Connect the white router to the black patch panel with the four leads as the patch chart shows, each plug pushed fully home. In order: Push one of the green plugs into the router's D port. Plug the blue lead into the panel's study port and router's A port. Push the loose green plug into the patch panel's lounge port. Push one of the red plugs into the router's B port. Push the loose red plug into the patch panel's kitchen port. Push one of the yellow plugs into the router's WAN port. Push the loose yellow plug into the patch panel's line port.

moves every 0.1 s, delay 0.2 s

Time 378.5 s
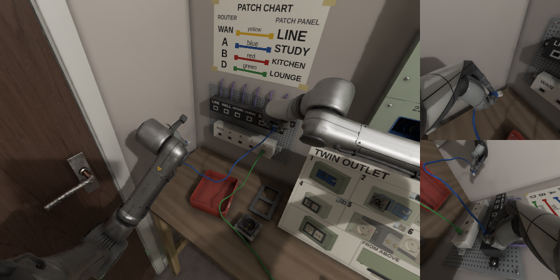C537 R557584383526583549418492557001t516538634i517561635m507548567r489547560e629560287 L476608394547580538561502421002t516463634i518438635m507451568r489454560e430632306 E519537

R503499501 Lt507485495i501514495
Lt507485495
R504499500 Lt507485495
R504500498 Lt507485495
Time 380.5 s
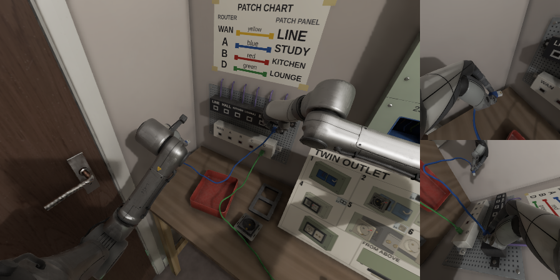C537 R557584383526583550418491557001t516538634i517561635m507548567r489547560e629561287 L476608394547580538561502421002t516463634i517438635m507451568r489454560e430632306 E519537

Lt506486496
R503500501 Lt506486496
Lt506486496
Lt506486495
Lt506486495
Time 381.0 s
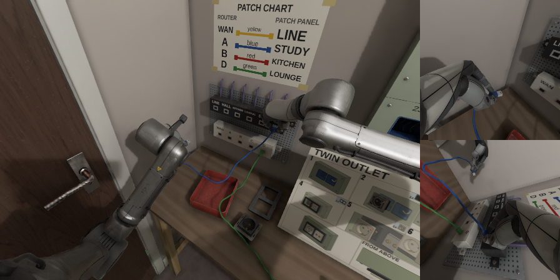C537 R557584383526583549418492557001t516538635i517561635m507548567r489547560e629561287 L476608394547580538561502421002t516463634i517438635m507451568r489454560e430632306 E519537

Lt506486495i503515494
Lt505486496
Lt505486496
Lt505486496
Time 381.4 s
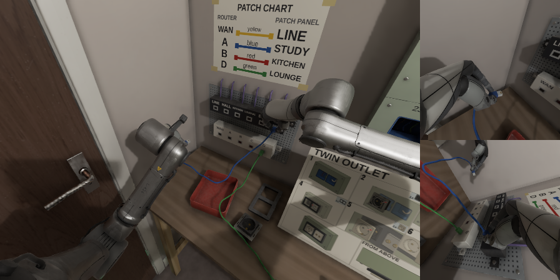C537 R557584383526583549418492557001t516538635i517561635m507548567r489547560e629561288 L476608394547580538561502421002t516462633i517438635m507451568r489454560e430632306 E519537

Lt506485495
Lt506485495
Lt506485495
Lt506485495
Lt506485495
Lt506485495
Lt506485495
Lt506485495
R503501501499500501500 Lt506485495
R503501501498497503500 Lt506485495
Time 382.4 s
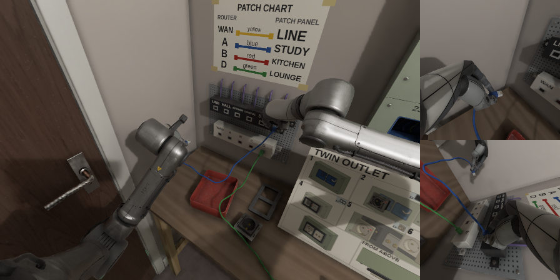C537 R557584383526583549418492557001t516538635i517561635m507548567r489547560e629561288 L476608394547580538561502421002t516463634i518438635m507451568r489454560e430632306 E519537

R503501502496495504500 Lt506485495
R503502502496494505500 Lt506485495
R503501503496495505500 Lt506485495
R504502504 Lt506485495
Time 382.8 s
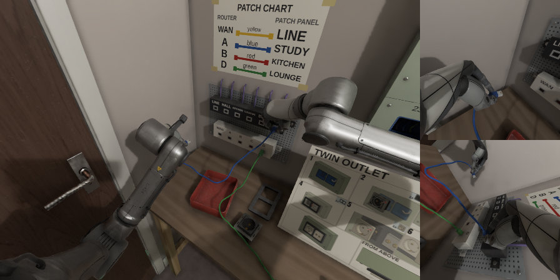C537 R557584383521585548417490554001t516538635i517561635m507548567r489547560e629560287 L476608394547580538561502421002t516463634i518438635m507451568r489454560e430632307 E519537

R505502506499499502500 Lt506485495
R505502507 Lt506485495
R506503508 Lt506485495
R507503510t505537482i507467482 Lt506485495
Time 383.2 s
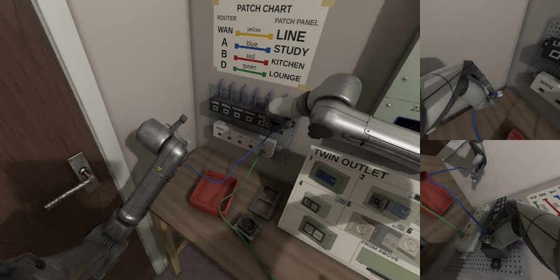C537 R557584384515588545415488551001t516538635i517561635m507548567r489547560e630559287 L476608395547580538561502421002t516463634i518438635m507451568r489454560e430632307 E519537

R507503509t505537482 Lt506485495
Rt505537482 Lt506485495
R506503508t505537482 Lt506485495
Rt505536482 Lt506485495
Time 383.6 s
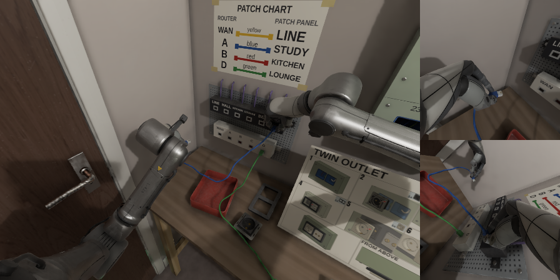C537 R558584385515588545415488551001t516538634i517561635m507548567r489547560e630559288 L476608395547580538561502421002t516463634i518438635m507451568r489454560e430632308 E519537

Rt505536483 Lt506485495
Rt505536483 Lt506485495
Rt505537483 Lt506485495
Rt505537483 Lt506485495
Rt505537483 Lt506485495
R505502507t505536483 Lt506485495
R503502504t505537483 Lt506485495
R501503501t505537483 Lt506485495
R499503498t505537483 Lt506485495
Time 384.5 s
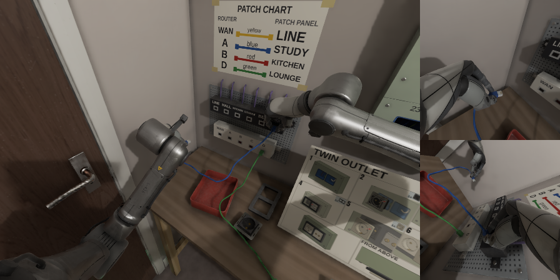C537 R558584386515588545415488551001t516538634i517561635m507548567r489547560e630559288 L477608395547580538561502421002t516463634i518438635m507451568r489454560e431632308 E519537

R498502497t505537483 Lt506485495
R498502497t505537483 Lt506485495
Rt505537482 Lt506485495
Rt505537482 Lt506485495
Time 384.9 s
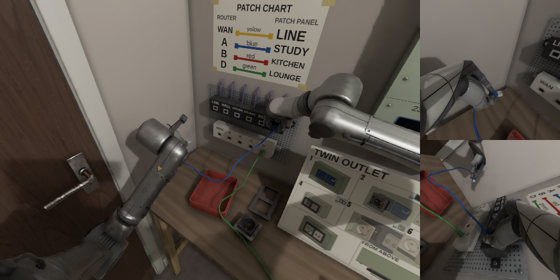C537 R557584384515588546415488551001t516538634i517561635m507548567r489547560e630559286 L476608395547580538561502421002t516463634i518438635m507451568r489454560e430632306 E519537

Rt505537482 Lt506485495
R500499498500500500500t504537482 Lt506485495
Rt504536482 Lt506485495
R499499498t504536483 Lt506485495
R499499498t504536483i507466481 Lt506485495
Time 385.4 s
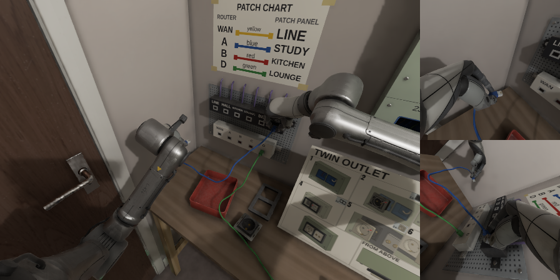C537 R557584383515588546415488551001t517538634i517562635m507548567r489547560e630559286 L476608394547580538561502421002t516463634i518438635m507451568r489454560e430632306 E519537

R500499498500500500500t504536483 Lt506485495
Rt504536483 Lt506485495
Rt504536483 Lt506485495
Rt504536483 Lt506485495
Rt504531486i506470485 Lt506485495
R499500498t501514496i502487495 Lt506485495
R498502497t500499500i501500500 Lt506485495
R498503497500499501500i500501500 Lt506485495
Lt506485495
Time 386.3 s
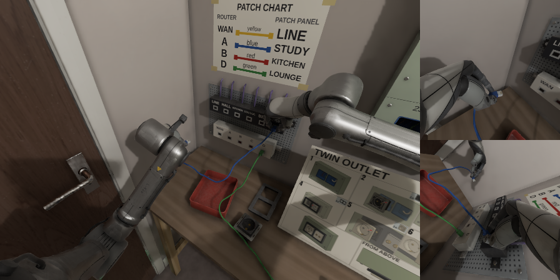C537 R557584383516587546415488552002t516537634i517562636m507548567r489547560e630559286 L476608394547580538561502421002t516463634i518438635m507451568r489454560e430632306 E519537

Rt500500499i500500499 Lt506485495
Rt500499500i500502500 Lt506485495
Rt499495500i499506500m500500502r500499502 Lt506485495
Rt499494500i499507500m500499505r500499505 Lt506485495
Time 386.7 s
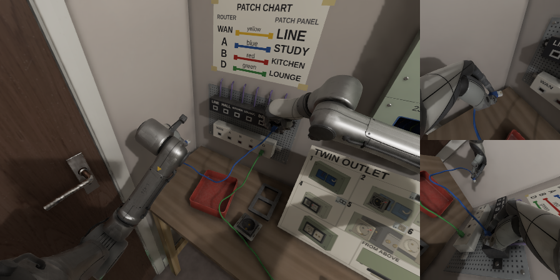C537 R557585383515588546415488551005t516535634i517564635m507548567r489547560e630560286 L476608394547580538561502421002t516463634i518438635m507451568r489454560e430632306 E519537

Rt499496500i499504500r500499505 Lt506485495
Rt500499500m500499507r500499506 Lt507485495
Rt500501500r500499505 Lt507485495
Rm499501504r500499505 Lt507485495
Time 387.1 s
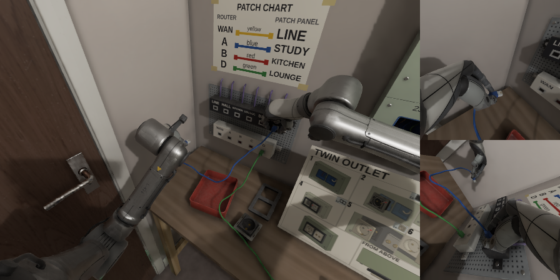C537 R557585383515588546415488551013t515530634i516570636m507547572r489546565e630560286 L476608394547580538561502421002t516463634i518438635m507451568r489454560e430632306 E519537

Rm499500502r500498504 Lt507485495
Rm500500502 Lt507485495
Rm500500502 Lt507485495
Rm500500502 Lt507485495
R500497498m500500502 Lt507485495
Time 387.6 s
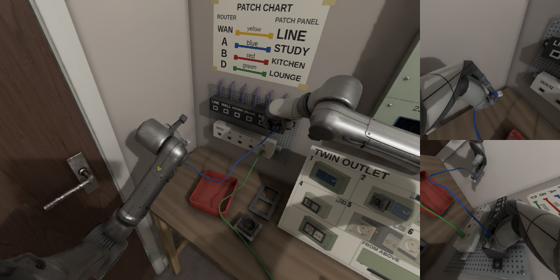C537 R557585383515588546415488551012t515531634i516570636m507547578r489543571e630560286 L476608394547580538561502421002t516463634i518438635m507451568r489454560e430632306 E519537

R499495497 Lt507485495
R498493495 Lt507485495
R497491492 Lt507485495
R494488487 Lt507485495
R490485482 Lt507485495
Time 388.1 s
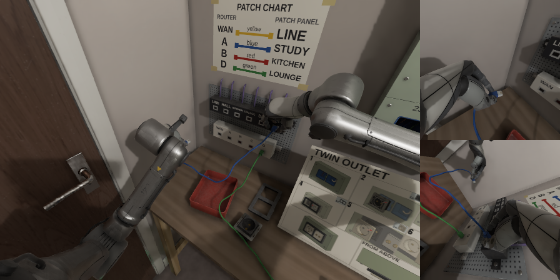C537 R556583382515588546415488551012t515531634i516570636m507547580r489543571e630559286 L476608394547580538561502421002t516463634i518438635m507451568r489454560e430632306 E519537

R487485476 Lt507485495
R484485472 Lt507485495
R484487473 Lt507485495
R485489476 Lt507485495
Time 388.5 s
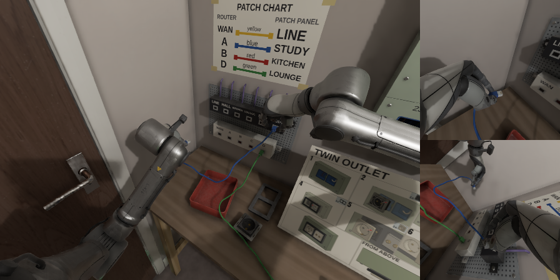C537 R552578374515588546415488551012t515531634i516570636m507547580r489543571e631557285 L476608394547580538561502421002t516463634i518438635m507451568r489454560e430632306 E519537

R489493481 Lt507485495
R493495487 Lt507485495
R496497493 Lt507485495
Lt507485495
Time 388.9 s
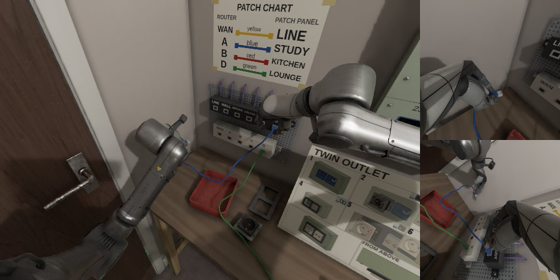C537 R547574366515588546415488551012t515531634i516570636m507547580r489543571e632555284 L476608394547580538561502421002t516463634i518438635m507451568r489454560e430632306 E519537

Lt507485495
Lt507485495
Lt507485495
R503500496499501500500 L504499499500499500500t507485495
R507501492498502500500 L510500499500497500500t507485495
R514503486496503502500 L519502499499495501500t507485495
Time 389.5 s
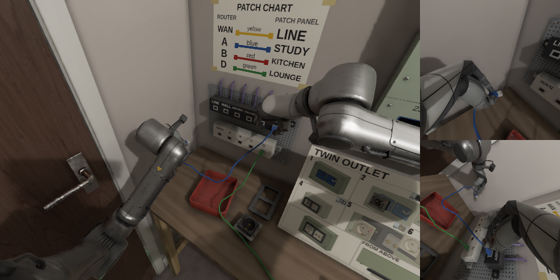C537 R546574365515588546415488551012t515531634i516570636m507547580r489543571e632555285 L476608394547580538561502421002t516463634i518438635m507451568r489454560e430632306 E519537

R521505481495505503500 L528503499499493501500t507485495
R528508475493507503500 L538504500499490501500t507485495
R534510471492508504500 L545506500499488501500t507485495e543496512
R538510470491508504500 L548506501498487501500t507485495e546493512
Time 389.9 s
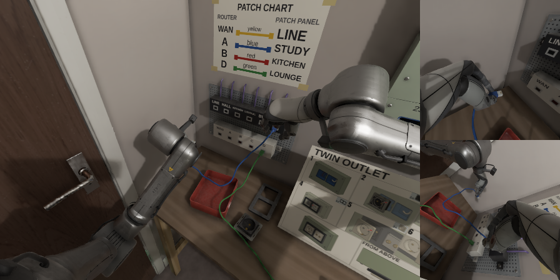C537 R551575360515590541417488555012t515531634i516570636m507547580r489543571e636555280 L483609394544580540566501425002t516463634i518438635m507451568r489454560e437632308 E519537

R540510471491508504500 L547506501498487501500t507482494i502517493e547490511
R541510473490509503500 L543505503499489501500t507478492i503521491e543489509
R541510474490509503500 L536505506499491500500t508474490i504524489e536489508
R541509474490508503500 L527503509499494500500t508471488i505527487
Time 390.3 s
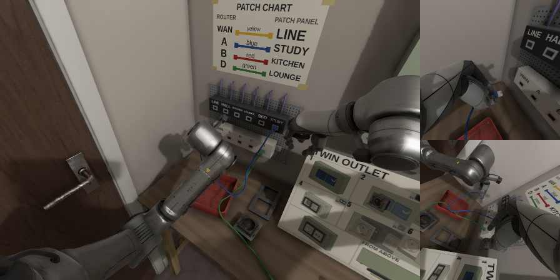C537 R565580348513595529425491565012t515531634i516570636m507547580r489543571e645554265 L501612396536582545578500438002t516463634i518438635m507451568r489454560e455630312 E519537

R540509473490508503500 L520501511499497500500t508468485i506530484
R539508473490508502500 L513500511500499500500t508467484i506532483
R538507473490508501500 L508499510t508469486i505531484
R534506475491507501500e507485467 L504499507t507477491i504524490m500500499r500499499
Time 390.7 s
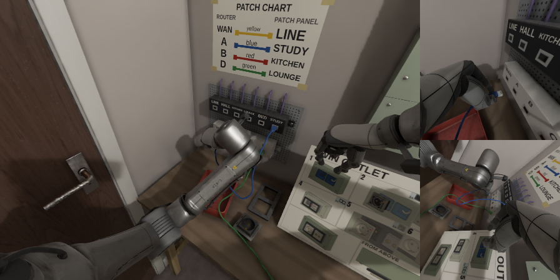C537 R583584337511598514433497575012t515531634i516570636m507547580r489543571e653551248 L513614399530583547584500445001t517462634i518438635m507451568r489454560e467625316 E519537

R528505478492505501500e504485474 L503499505t507485495i503516494
R519503483494504500500e502490483 Lt507487495i502515494
R512501488496503500500 Lt506486496
R506500493 Lt507486495
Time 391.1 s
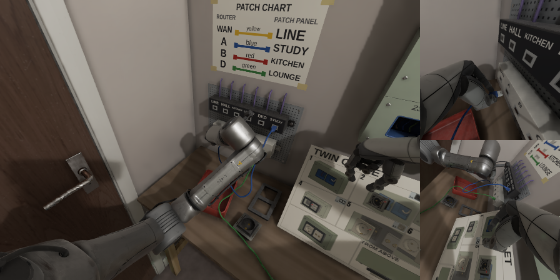C537 R597587327510600501441505581012t515531634i516570636m507547580r489543571e656545234 L516614403530583547584500446001t517462634i518438635m507451567r489453559e469623317 E519537

Lt507485495r500501501
Lt507485495i502514495
R498499500 Lt507485495
Lt507485495m500500501
